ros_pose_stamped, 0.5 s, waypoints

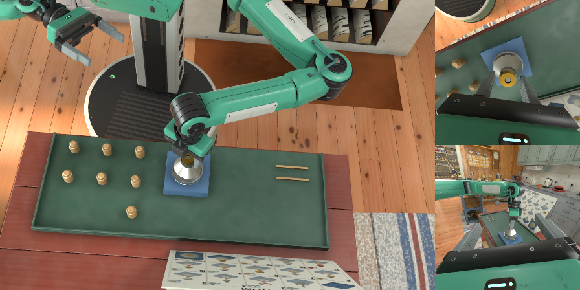R 408 38 317, 35 93 -7, 91 -32 25, 110. L 537 280 125, -1 0 -100, 36 93 0, 50. Base. Camera 1094 404 1233, -48 -5 -88, -22 97 7
right_pose: {position: {x: 0.4080, y: 0.0385, z: 0.3171}, orientation: {x: -0.544, y: -0.490, z: -0.605, w: 0.314}}
right_gripper: {position: 0.1100}
left_pose: {position: {x: 0.5374, y: 0.2804, z: 0.1248}, orientation: {x: -0.185, y: -0.983, z: 0.001, w: 0.003}}
left_gripper: {position: 0.0499}
base: {forward: 0.0000, left: 0.0000, turn_left: 0.000}

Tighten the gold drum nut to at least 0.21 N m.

right_pose: {position: {x: 0.4082, y: 0.0387, z: 0.3170}, orientation: {x: -0.544, y: -0.490, z: -0.604, w: 0.314}}
left_pose: {position: {x: 0.5084, y: 0.2790, z: 0.1808}, orientation: {x: -0.185, y: -0.983, z: 0.002, w: 0.004}}
left_gripper: {position: 0.0849}
base: {forward: -0.0002, left: 0.0000, turn_left: 0.000}
